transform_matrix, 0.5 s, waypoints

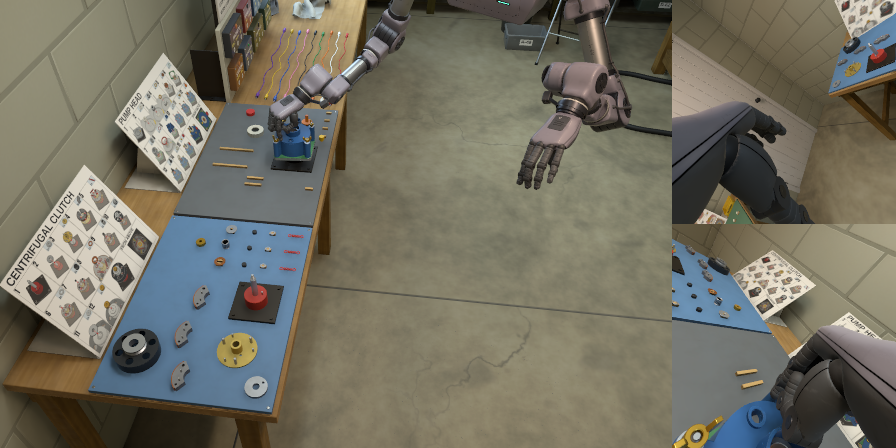R 483 -440 124, 27 -10 -96, 90 -33 29, 0, tips 21 44 81, 20 45 123, 5 43 74, -11 40 66, -27 38 60. L 522 387 407, 26 20 -94, -95 24 -21, 96, tips 15 12 123, 26 -105 124, 5 -106 125, -16 -106 122, -40 -102 103. Base. Camera 1569 616 1213, -57 -43 -70, -61 80 0
right matrix: 0.344 0.898 0.274 0.483 0.939 -0.330 -0.100 -0.440 0.000 0.292 -0.956 0.124; gripper: 0.000; thumb: 0.021 0.044 0.081; index: 0.020 0.045 0.123; middle: 0.005 0.043 0.074; ring: -0.011 0.040 0.066; little: -0.027 0.038 0.060
left matrix: -0.186 -0.947 0.263 0.522 -0.949 0.242 0.201 0.387 -0.254 -0.213 -0.943 0.407; gripper: 0.096; thumb: 0.015 0.012 0.123; index: 0.026 -0.105 0.124; middle: 0.005 -0.106 0.125; ring: -0.016 -0.106 0.122; little: -0.040 -0.102 0.103
base: 0.000 0.000 0.000

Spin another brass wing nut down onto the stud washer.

right matrix: 0.336 0.901 0.274 0.491 0.942 -0.320 -0.103 -0.465 -0.005 0.293 -0.956 0.135; thumb: 0.022 0.043 0.080; index: 0.020 0.045 0.124; middle: 0.005 0.043 0.075
left matrix: -0.183 -0.949 0.255 0.522 -0.951 0.236 0.199 0.387 -0.249 -0.206 -0.946 0.407
